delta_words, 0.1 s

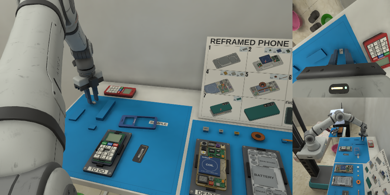R -256 496 778, -1 100 0, 67 0 74, 23. Camera 518, -3 54 84, 100 6 0

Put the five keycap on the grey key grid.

R right 2 down 4 near 1
